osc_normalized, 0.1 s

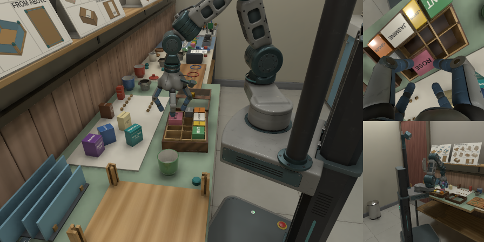R 427 49 112, 4 1 -100, 80 60 4, 66, tips 0 -43 158, 43 0 157, 0 43 157, -43 0 158. Base. Camera -85 760 600, 47 -70 -54, -84 -54 -2

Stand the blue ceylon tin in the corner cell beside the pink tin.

[0.090, 0.108, -0.001, 0.002, -0.008, 0.049, 0.17, 0.000, 0.000, 0.000, 0.000, 0.000, 0.000, 0.000, 0.000, 0.000, 0.000, 0.000, 0.000, 0.000, 0.000, 0.000]
